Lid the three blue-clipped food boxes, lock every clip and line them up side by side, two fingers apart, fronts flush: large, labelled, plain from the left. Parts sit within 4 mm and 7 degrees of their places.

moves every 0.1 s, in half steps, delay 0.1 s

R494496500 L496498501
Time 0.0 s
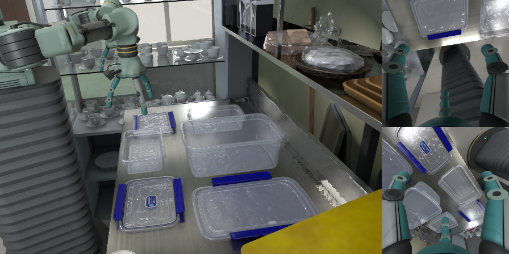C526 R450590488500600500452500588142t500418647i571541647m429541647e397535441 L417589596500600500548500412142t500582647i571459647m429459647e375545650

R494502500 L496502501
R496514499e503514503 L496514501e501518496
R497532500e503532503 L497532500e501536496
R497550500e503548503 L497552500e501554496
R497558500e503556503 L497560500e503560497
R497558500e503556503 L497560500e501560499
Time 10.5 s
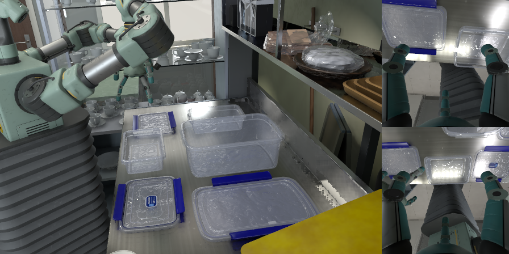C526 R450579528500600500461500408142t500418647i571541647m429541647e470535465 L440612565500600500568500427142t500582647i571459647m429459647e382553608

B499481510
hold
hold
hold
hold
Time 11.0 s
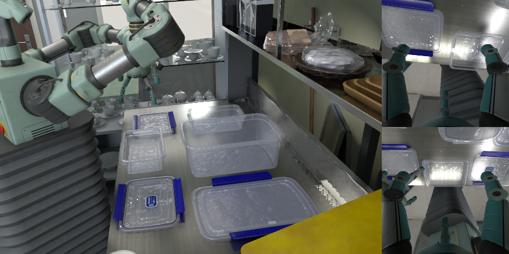C526 R453579526500600500463500407142t500418647i571541647m429541647e477535463 L442612563500600500570500428142t500582647i571459647m429459647e384553603

hold
hold
R503506506500490500500t500507500i494496500m506496500 L496500507500496500500t500492500i493504500m507504500
R504516521500478500500t500509501i495497501m505497501 L486504523500490500500t500490502i494503502m506503502
R510532541500458500500t500508503i489494504m511494504 L476512541500480500500t500488504i484509505m516509505
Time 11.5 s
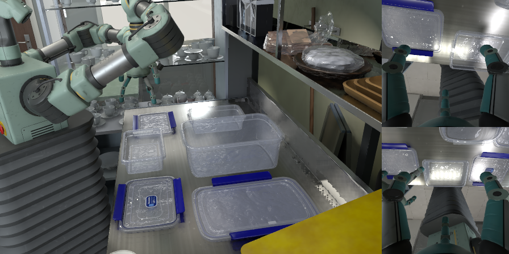C526 R454580527500600500468500405137t500424647i566538647m434538647e477535463 L442612564500600500572500430136t500576647i566462647m434462647e383554604

R517546557500442500500t500500499i499500499m501500499 L469516554500472500500t500498499i497502499m503502499
R523558568500426500500t500500499i499499499m501499499 L467520558500466500500i500500498m500500498
R525562574500418500500 L467520558500464500500i504498497m496498497
R525560576501414499500t500503500i499499499m501499499 L469522551500462500500t500499499i500500498m500500498
R524556578501412499500t500504499i497499499m503499499 L469520545500460500500t500494502i491505502m509505502
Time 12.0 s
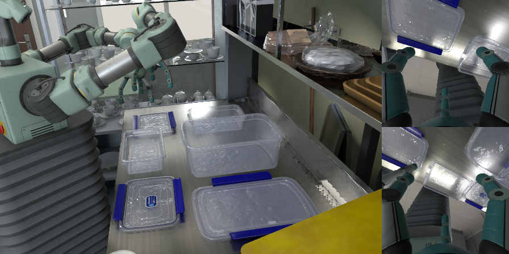C526 R459592541500600499517499402131t500426647i564536647m436536647e479539472 L436616575500600500585500448130t500573646i563464647m437464647e377557611

R521554581503412500500t500510502i487493503m513493503 L470520541501460499500t500480502i475515502m525515502
R521556583501412501500t500501500i499499500m501499500 L470518541501460499500t500494501i495503501m505503501
R520558588503412500500t500507501i489494501m511494501 L472520540500460500500t500504498i506496498m494496498
R520562596501412499500t500515501i480488500m520488500 L473522541500460500500
R518566603501412499500t500501500i499499500m501499500 L473524541500462500500i509495498m491495498
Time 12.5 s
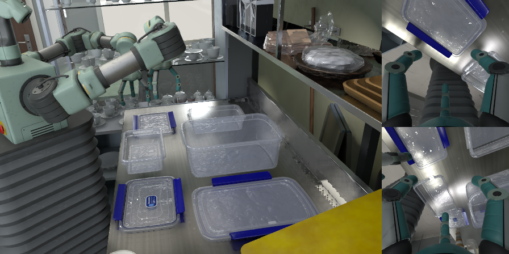C526 R466607562500600500581500441103t500437648i550529648m450529648e477547493 L430622586500600500598500481117t500568647i557467648m443467647e367563619

R517570610501412499500t500493498i510506498m490506498 L476524541500462500500
R514572613501414499500t500488498 L479526541500462500500
R510572615501420499500 L483524540500464500500
R500568607501434499500 L490524538501470501500
R493560595503450500500 L501520535501478501500
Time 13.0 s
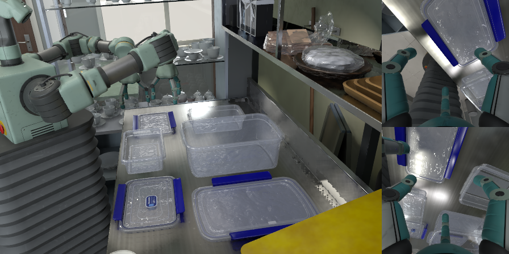C526 R469622586500600499600500497122t500430647i559534647m441534647e470555513 L426628595500600500600500507123t500570646i560465647m440465647e362567623

R486544571503470500500 L508514525500488500500
R486530548503486500500 L511510517501494499500
R489514523501496499500 L507504507
hold
R497498497
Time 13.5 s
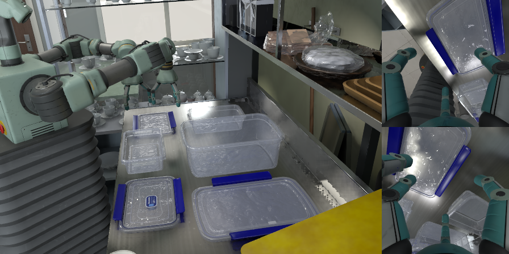C526 R467631600500600500599500515123t500430647i560535646m440535646e459564529 L427631600500600500599500515123t500570646i560465647m440465647e361569624

hold
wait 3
L499496496
R500498494
hold
L497496497
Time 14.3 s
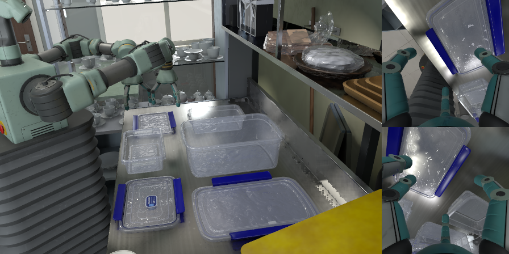C526 R467631599500600500599500515123t500430647i560535646m440535646e459564529 L428631600500600500599500515123t500570646i560465647m440465647e361569624

hold
hold
R497510497 L499512499
R497528497 L499530499
R496556496 L499558499499502501500
R497576497 L500574500
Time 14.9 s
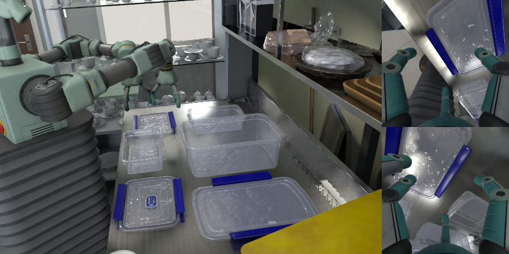C526 R467634599500600500599500515123t500430647i560535646m440535646e459567529 L427634600500600500599500515123t500570646i560465647m440465647e361572624

R497582497 L500584500e506564497
R496578499 L499578501e503562497
R497562497 L496564499
R496548496 L497546497
R497532494 L497532497
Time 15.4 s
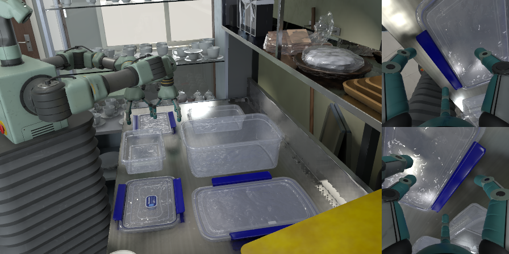C526 R467652600500600500599500515123t500430647i560535646m440535646e459578531 L427652600500600499599500514123t500570646i560465647m440465647e361584623

R496520496 L500520497
R493508496 L507510499
R487502496 L511502500
R486498494 L513498499
R486496494 L510496499
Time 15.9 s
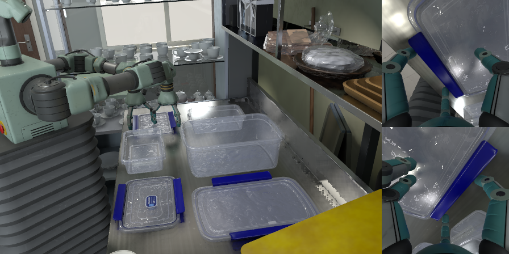C526 R465656599500600500599500515123t500430647i560535646m440535646e459580531 L429656601500600500599500514123t500570646i560465647m440465647e363586623

L507496499
hold
R493490496i501497501 L501490499
R493482496m499497501 L501480499
R494460497i501496501 L501458499i500503500m499504500
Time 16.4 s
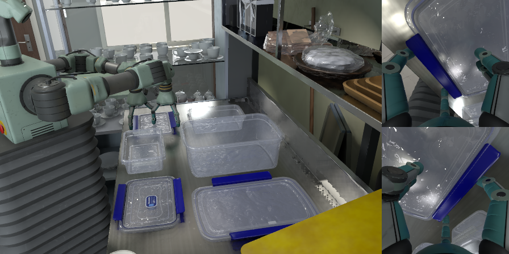C526 R465655599500600500599500515126t500430647i561538646m440537646e459579530 L430655601499600500599501514125t500570646i561463646m440463646e363585622

R494438497i500495501 L501436499
R494414492i500494500m500496500 L501414493
R494404483m500496500 L501404484i500504501m500505501
R493412462i501494500m500496500 L501410465
R493430439m500496500 L502428442i500505501m500506501
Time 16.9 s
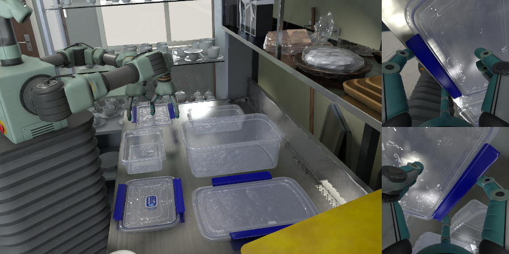C526 R465642598501600500599499515125t500430647i560536647m439536647e461570528 L429642600500600500599500515126t500570646i560463646m439463646e363577623

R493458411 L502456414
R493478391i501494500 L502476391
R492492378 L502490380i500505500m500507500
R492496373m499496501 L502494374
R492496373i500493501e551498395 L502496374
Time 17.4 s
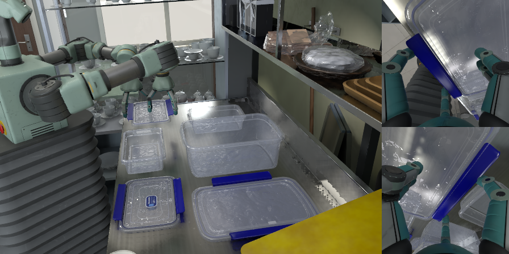C526 R464633577501600501599499515125t500430647i561536646m440536646e476560505 L429633578499600500599501514125t500570646i561464647m439464646e373572617

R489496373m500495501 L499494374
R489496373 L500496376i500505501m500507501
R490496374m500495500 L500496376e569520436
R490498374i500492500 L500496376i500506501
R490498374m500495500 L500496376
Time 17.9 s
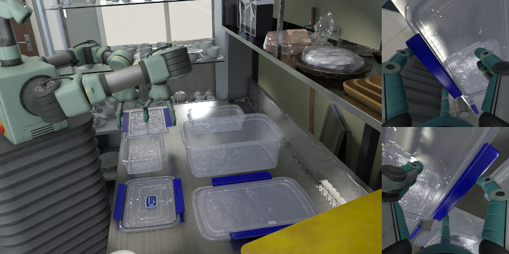C526 R464633549501600501599499515125t500430647i561536647m439536647e484559480 L428633550499600500599501514125t500570646i561464647m439464647e388575604

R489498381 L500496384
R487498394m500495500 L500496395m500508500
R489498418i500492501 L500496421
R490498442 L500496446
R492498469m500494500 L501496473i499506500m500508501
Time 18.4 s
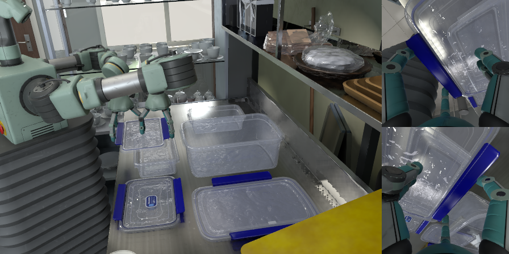C526 R463633526501600501599499514125t500430647i561536646m439536646e485559462 L428633528499600500599501514125t500570646i561464647m439464646e398577591

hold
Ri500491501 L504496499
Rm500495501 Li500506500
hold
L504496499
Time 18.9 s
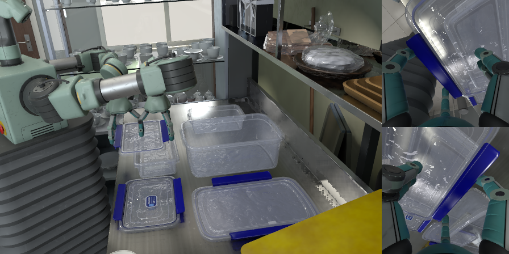C526 R463633523500600501599499515124t500430647i561535647m439535646e485560458 L427633524499600500599501514125t500570646i561465646m439465647e399577588

R499500490497500503500 L511498494
R507502484 L518498487499500501500
R518506476497498506500 L530500479497498503500m501508500
R526508469496498507500i500492500 L538500473496498504500
R528510472496498507500 L540502475
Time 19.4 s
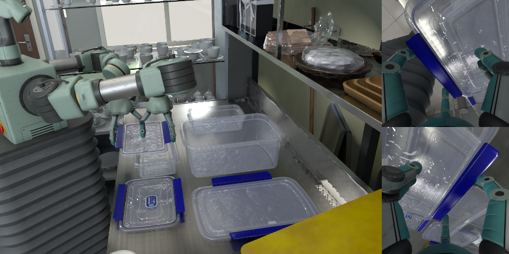C526 R466634520498600500599502515124t500430647i561535647m439535647e485561453 L431634521497600499599503514124t500570646i561465646m440465647e402578584

R524508479494498506500 L537502483497500503500i499506501
R518508490 L533502493
R517506497 L530504501499498499500
R516506501 L528504506
R516506501 L527504507
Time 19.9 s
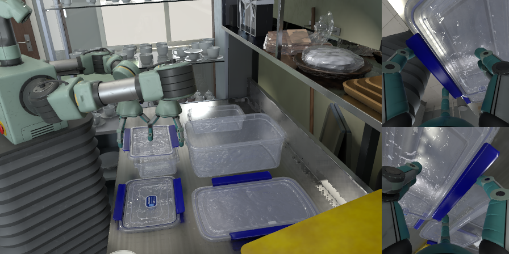C526 R473636517496600497599505515124t500430647i561535647m439535647e485562451 L437635518494600497599507514124t500570646i561465646m440465646e404578580

R511504500 L524502504m500508501
R506504500 L518502504
R499506499m501495500 L511506503
R494510497 L507508501
R493506493 L506506494i499506501
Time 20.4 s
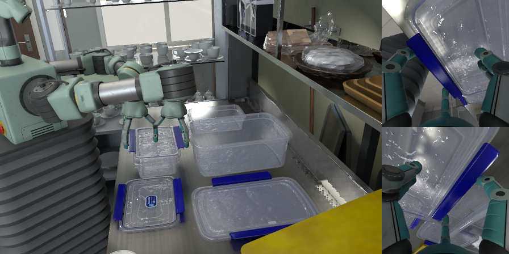C526 R477638518496600497599505515124t500430647i561535647m439535647e485563451 L441636519494600497599506515124t500570646i561465647m439465647e404578578

R492502486 L506502489
R486498483 L499498487
R480498486 L493496490
R477498491500500500500 L492498494
R482498496501500499500 L494500500501500496500
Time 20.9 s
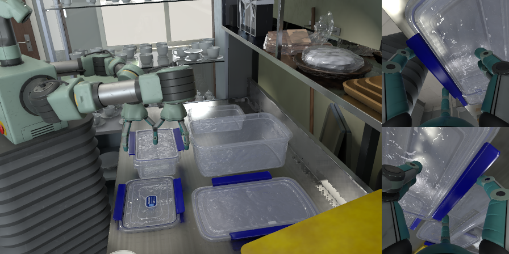C526 R476639515496600497599504515124t500430647i561535646m440535646e485564449 L440638516494600497599506515124t500570646i561465647m439465647e405579577

R486500497503498497500i499492501 L499504501503500494500
R489502497503498497500m500494501 L501504501504500493500
R490502499503498497500 L503506500504498493500i498506501
R489502497 L504506501i498506500
R489502497 L503504503
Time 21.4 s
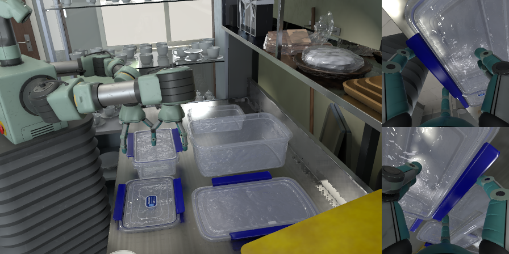C526 R475640515499600500599501515124t500430647i561535647m439535646e485564448 L439639516497600499599503514124t500570646i561465647m439465647e405580577

R489502497500500500500 L503504503
R486502497 L499502501m500507501
R479500496m501494501 L493498501
R475498494 L489496500
R475498494 L487496499
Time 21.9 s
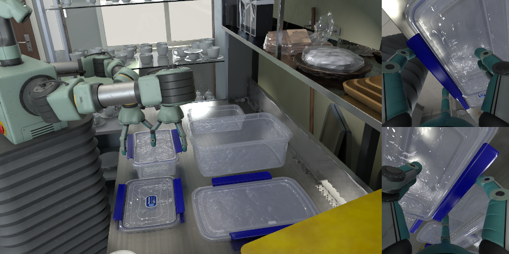C526 R474640515500600501599500515124t500430647i560535647m439535647e485565447 L438640516498600499599503515124t500570646i560465646m439465647e404581577

Li499506501m501507500
R489500497 L499496501
R500498500 L493496501501500496500m502507500e500506500
R507498501500498500500 L486498500
R507500501m502494500 L484500499
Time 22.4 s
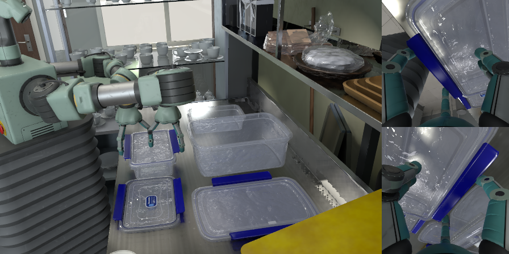C526 R473640515499600500599500515123t500430647i560533647m439533647e485565447 L436640516499600500599501515123t500570646i560467647m439467646e404582578

R503504500m502497500 L489504500
R500506500i500497500m501501500 L492506500i500501500
R497506500i501498500m499505500 L494506500i501497500m500501501
R497502500i501499499 Li501495499m500496500
Ri501500499 L497502500m499494500
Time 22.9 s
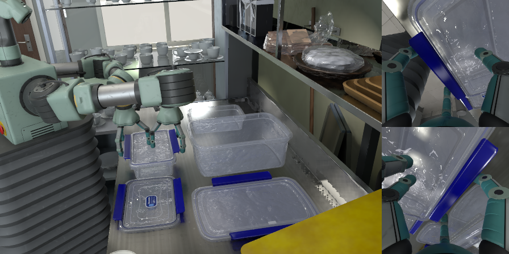C526 R474641515499600500599501515120t500430647i561528647m441531647e485565447 L434641516500600500599500515120t500570646i560470647m440472647e404583579

Ri501501499 Lt500500501
Ri502502499
Ri501503500 Lt500500501i500499500
R497498500i499505500 L497500500
R499490499 L497490497
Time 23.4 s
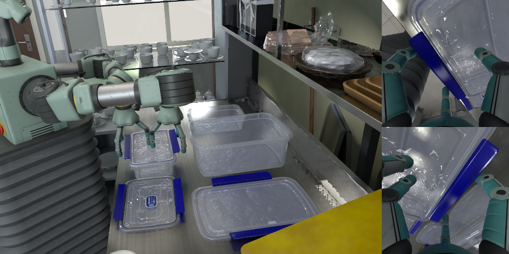C526 R474641515499600500599501515123t500430646i562530646m440534647e485566447 L434641516501600500599499515124t500570647i561465646m440466647e404583579

R497478497i499503500 L497478497m500499500
R497466497 L499466496
R493462499 L499462499500498500500
R487468499 L503470500
R480480497 L511480503
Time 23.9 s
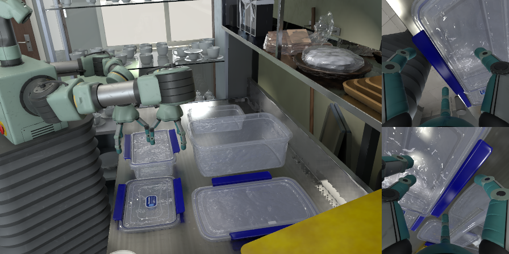C526 R474636514500600501599500515124t500430647i561534646m440534647e484563446 L435636515500600500599500516124t500570647i561465646m440465647e404578578

R475492497 L520494503
R473502496 L524502504
R480510497499498504500 L516510504501500496500
R490514499499500507500 L504514501501500493500
R500518500499500510500 L494518500501500490500
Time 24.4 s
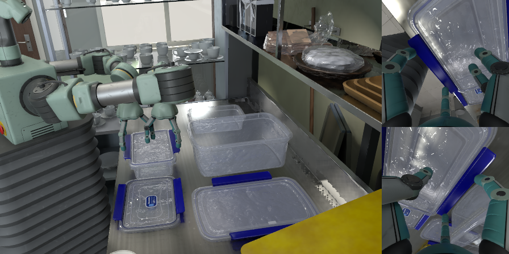C526 R469636514498600500599502516124t500430647i561534646m440534647e484563447 L439636516501600500599499516124t500570647i561465646m440465647e405578577

R504520501499500510500 L487520499500500489500
R507524501497500511500 L487524499501500487500
R507524501497500514500m500500499 L486524497503500486500
R507522501497500520500 L487522499504500479500
R504518501496500524500i499501501 L490518499504500476500
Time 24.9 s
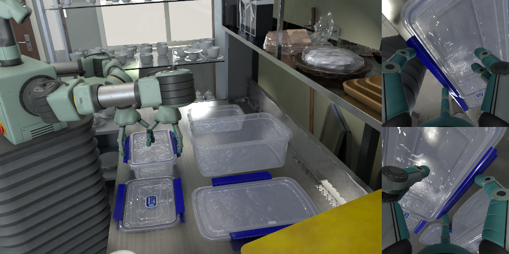C526 R471641514490600498598510516124t500430647i561535646m439535647e485566447 L438641516509600501598491516124t500570647i561465646m439464647e404582579

R494510500497500520500 L499512501503500480500
R484504499i499500501m500500501 L508504503
R479502496500500506500 L514502503501500493500
R479502496499500504500 L514502503501500493500m500502500
R480502494i500495501m501496501 L514500503i500503501
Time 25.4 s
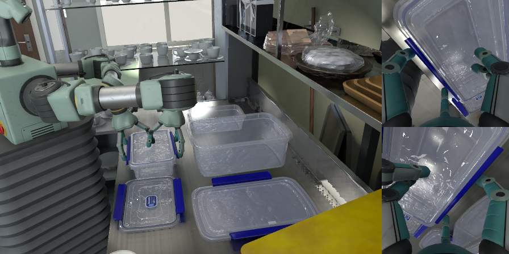C526 R470644514478598497596522515128t500430647i561540646m439539646e485569448 L439644516522598503596478515127t500570647i561462646m439461646e403583580

R483500497499500504500i499494501m501494501 L511500503i500505501m500506500
Lm501507500
R490498499i498492501m502492501 Li499507501m501508501
R494498500i498491501m502491501 L501496501i499508501m501508501
R497498500 L497496500i499509501m501509501
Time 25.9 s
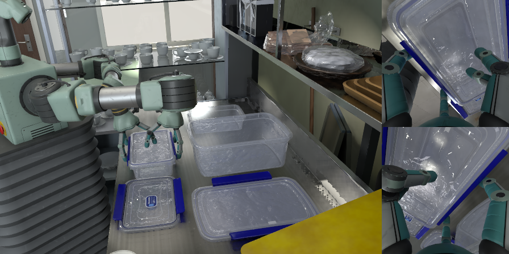C526 R469644514476597497596524515128t500430647i560540646m438539646e485569448 L440645516522597503596477515128t500570647i561461646m439460645e403583580

Ri499490501m502490501 Lm501510502
Ri499490501 Li498509502m501510502
R493498499i499489501m503492501 L501494501m500511502
Rm503492501 Li498508501
Lm500511501
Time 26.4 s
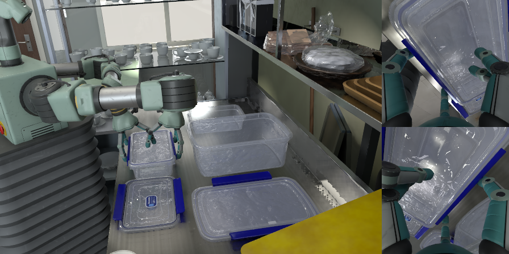C526 R469644514476597497596524515125t500430647i560537646m438536646e485569448 L439645516523597503596477515125t500570647i561464647m440463647e403583580

R490496499i499490500m503492501 Li498508501
R490492499 L504490501
R489486503i499490500 L504486504
R486480514i499490501m503492501 L501480518
R482478532 L497478537m501510500
R474482559i499489502m504492502 L491480562m501511500e472496554
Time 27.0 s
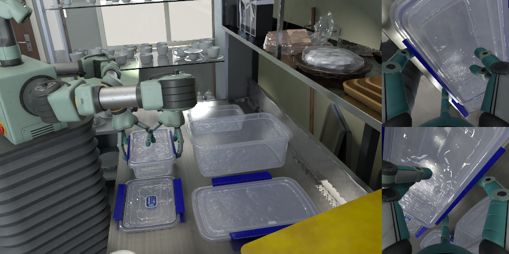C526 R469643515476597497596524515125t500430647i561536646m439535646e485569449 L439643516523597503596477515125t500570647i561465647m439464647e403582581

R469486582 L486484585
R464492600e504492606 L481490603i498507500
R463496610 L479494615
R462498614500498500500 L477496616i497507500
R459498614 L477496616500500497500
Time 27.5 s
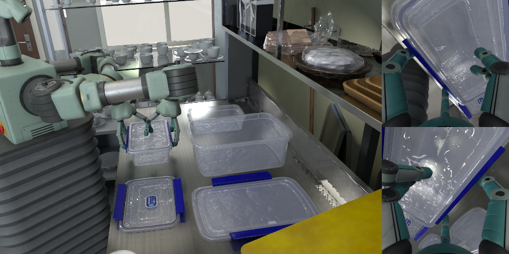C526 R466641533476597496596524515124t500430647i561535647m440535647e486567467 L434641535523597503596477515124t500570647i561465646m439465646e393581597

R460498613i497490501 L477496616
R460498613m503493501 L479496617i498507501m502510501
R460500613 L479496617
R462500612500500500500 L479496615
R464504598 L481500600
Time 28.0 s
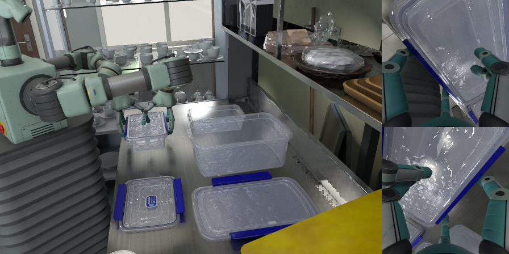C526 R460641559477597496596524515124t500430647i561535647m440535647e482568493 L428642561523597503596477514124t500570647i561465646m439465646e374581616

R467508578 L486504582500500497500i498507502
R476512549m503493500 L493508552m502510502
R482510527i496490500 L499510530
R487508510m502494500 L506506511
R489504500 L507502504
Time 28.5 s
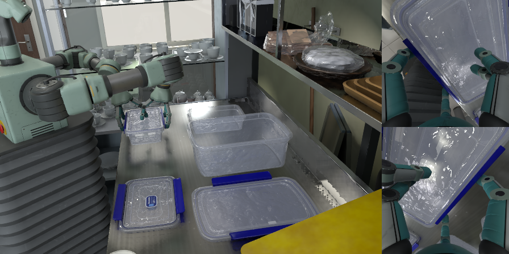C526 R456644576477597496596523514124t500430647i561535647m440534647e475570509 L424644578523597502596477514124t500570647i561465647m439465647e360582624

Ri496491501
Lm503510501
Ri496491502
hold
Li498506500m503509500
hold
Rm502494502 Le504488499
Le506464500
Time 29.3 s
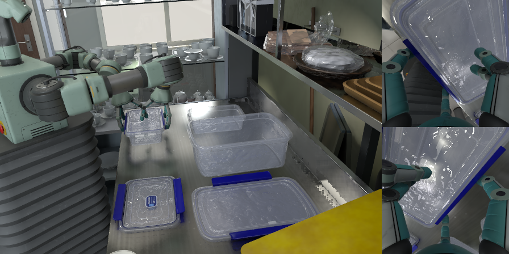C526 R456645576477597497596523514124t500430647i561535646m439535646e475571510 L424645578523597503596477514124t500570647i560465646m439465646e360581624

R489498497i496491502e496502507 Le506448497
Lt500500499e508440494
Rm503494501 Le511450492
hold
Ri496490501 Lm504509502
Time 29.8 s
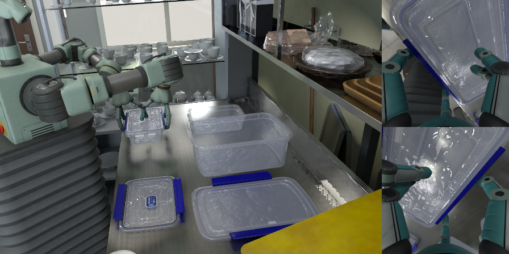C526 R456644576477597496596523514124t500430647i561535647m439535647e475570510 L424645578523597503596477514124t500570646i560465646m439465646e362570623

Li498505501
Rm503494500
hold
Lm504508501
L506496500
R493498499 L503496500
R496498499 L499496499i498505502
R501498499 L493496499
